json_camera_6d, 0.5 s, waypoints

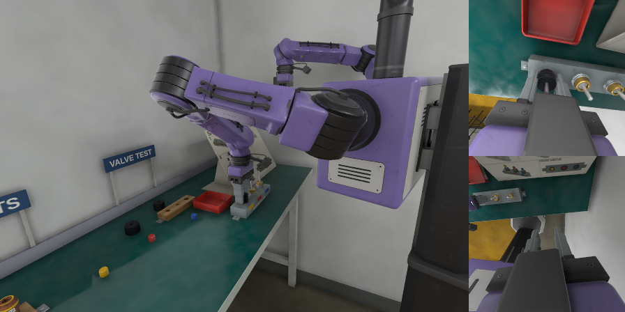R 212 -215 972, 5 96 28, 41 -27 87, 31. L 29 143 811, 5 96 27, 51 -26 82, 36. Base. Camera 419, -5 -96 -27
{"right": {"position": [0.212, -0.215, 0.972], "rotation": [-0.912, -0.071, 0.403, 0.407, -0.271, 0.873], "gripper": 0.031}, "left": {"position": [0.029, 0.143, 0.811], "rotation": [-0.861, -0.094, 0.499, 0.505, -0.263, 0.822], "gripper": 0.036}, "base": [0.000, 0.000, 0.000]}

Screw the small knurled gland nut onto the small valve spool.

{"right": {"position": [0.212, -0.215, 0.971], "rotation": [-0.911, -0.070, 0.407, 0.410, -0.272, 0.871], "gripper": 0.031}, "left": {"position": [0.029, 0.145, 0.811], "rotation": [0.192, -0.280, 0.941, 0.980, 0.004, -0.199], "gripper": 0.026}, "base": [0.000, 0.000, 0.000]}
